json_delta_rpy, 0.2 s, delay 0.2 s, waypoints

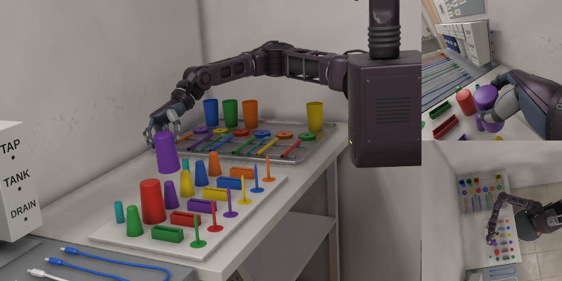R 564 -69 170, -12 68 -72, 99 13 -4, 43, tips 13 9 104, 20 65 105, 5 65 105, -9 36 47, -18 35 43. Base. Camera 226 1197 555, 16 -94 -29, -99 -14 -9

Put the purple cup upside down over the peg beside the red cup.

{"arm": {"position": {"x": -6.1, "y": 27.1, "z": -4.8}, "rotation": {"roll": 7.6, "pitch": -0.7, "yaw": 1.7}, "grip": 0.35, "thumb": {"thumb_x": 0.6, "thumb_y": 14.4, "thumb_z": -1.8}, "index": {"index_x": -1.3, "index_y": -7.4, "index_z": -1.0}, "middle": {"middle_x": -0.3, "middle_y": -7.6, "middle_z": -2.6}, "ring": {"ring_x": -0.2, "ring_y": 0.2, "ring_z": -0.4}, "little": {"little_x": 0.6, "little_y": -0.8, "little_z": 0.7}}, "base": {"forward": -0.2, "left": -0.4, "turn_left": 0.0}}
